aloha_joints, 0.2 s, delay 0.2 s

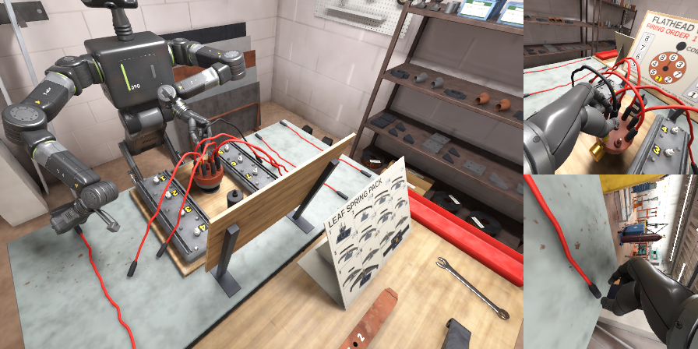R joints 87 41 -115 63 72 -108 93, 438 -462 48, -64 -6 -77, 9 -100 0, 17, tips 15 24 124, 15 69 125, 6 43 74, -10 40 66, -21 39 60. L joints 95 15 -102 112 35 -103 171, 515 8 209, 66 -35 -67, -50 -86 -4, 2, tips 15 -35 123, 16 -59 124, 6 -45 63, -10 -43 56, -22 -42 51. Torso joints 323. Base. Camera 1198 -338 764, -53 50 -68, 66 75 5
[1.665, 0.263, -1.773, 1.953, 0.611, -1.802, 2.991, 0.02, 0.015, -0.035, 0.123, 0.016, -0.059, 0.124, 0.006, -0.045, 0.063, -0.010, -0.043, 0.056, -0.022, -0.042, 0.051, 1.525, 0.712, -2.009, 1.100, 1.264, -1.893, 1.632, 0.17, 0.015, 0.024, 0.124, 0.015, 0.069, 0.125, 0.006, 0.043, 0.074, -0.010, 0.040, 0.066, -0.021, 0.039, 0.060, 0.323, 0.000, 0.000, 0.000]

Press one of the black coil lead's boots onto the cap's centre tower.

[1.666, 0.263, -1.773, 1.953, 0.611, -1.803, 2.990, 0.00, 0.018, -0.066, 0.109, 0.023, -0.028, 0.107, 0.006, -0.045, 0.063, -0.011, -0.043, 0.055, -0.021, -0.041, 0.052, 1.525, 0.712, -2.009, 1.100, 1.264, -1.893, 1.632, 0.17, 0.015, 0.024, 0.125, 0.015, 0.069, 0.125, 0.006, 0.044, 0.074, -0.010, 0.040, 0.065, -0.021, 0.039, 0.059, 0.323, 0.000, 0.000, 0.000]
